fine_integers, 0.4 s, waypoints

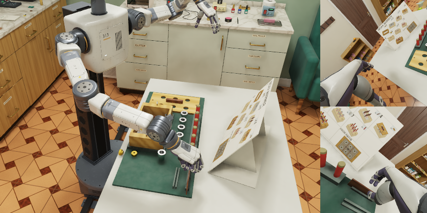R 785 -262 942, 7 4 -100, 88 46 8, 20, tips 15 29 125, 24 64 125, 6 64 125, -10 40 66, -22 39 59. L 403 425 1193, 0 0 -100, -100 0 0, 96, tips 15 12 123, 21 -106 124, 4 -106 125, -13 -107 122, -28 -104 102. Base. Camera 1189 -981 1810, -50 64 -58, 78 62 2
78479,-26155,94243,16025,26512,1086,1985,1518,2936,12456,2401,6413,12546,596,6429,12516,-980,4042,6590,-2162,3924,5920,40304,42486,119291,-22208,22220,1,9600,1501,1196,12309,2112,-10564,12424,402,-10617,12530,-1257,-10691,12154,-2816,-10436,10223,0,0,0

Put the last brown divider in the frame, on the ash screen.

78395,-26258,92009,16147,26449,1079,2015,1531,2926,12381,2456,6461,12510,593,6510,12497,-983,4048,6576,-2097,3899,5839,40280,42465,119284,-22208,22219,1,9600,1501,1196,12309,2112,-10564,12425,402,-10617,12531,-1257,-10691,12154,-2816,-10435,10223,-2,2,0
